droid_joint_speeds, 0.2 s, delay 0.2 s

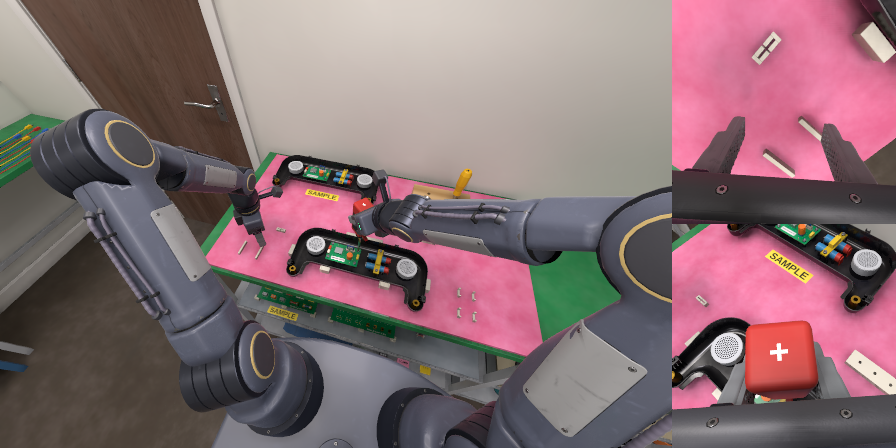R joints -37 32 -5 114 -48 3 30, 469 81 197, 49 50 -71, 71 -70 1, 42. L joints 26 28 2 104 -29 43 -56, 417 385 64, 0 0 -100, -78 -62 0, 69. Torso joints 530. Base. Camera 43 22 716, 58 17 -79, 29 -96 0

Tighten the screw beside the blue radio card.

[0.69, -0.07, 0.79, -0.05, -0.12, 0.22, -0.40, 0.72, 0.00, -0.01, 0.00, 0.01, 0.00, 0.00, 0.00, 0.37, 0.000, 0.000, 0.000, 0.00]
